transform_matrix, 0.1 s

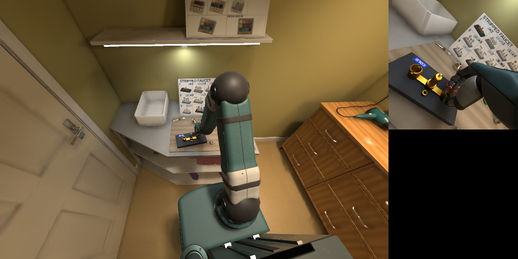R 543 18 76, 1 3 -100, 100 -4 1, 27, tips 15 26 124, 24 68 125, 6 68 125. Base. Head -12 52. Camera 14 157 821, 61 -13 -78, -21 -98 0
matrix: 0.041 0.999 0.007 0.543 0.999 -0.041 0.032 0.018 0.033 0.006 -0.999 0.076; gripper: 0.027; thumb: 0.015 0.026 0.124; index: 0.024 0.068 0.125; middle: 0.006 0.068 0.125
base: 0.000 0.000 0.000
head: -0.211 0.900

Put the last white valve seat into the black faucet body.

matrix: 0.037 0.999 0.007 0.554 0.999 -0.037 0.032 0.020 0.033 0.006 -0.999 0.085; gripper: 0.030; thumb: 0.015 0.024 0.124; index: 0.024 0.070 0.125; middle: 0.006 0.070 0.125
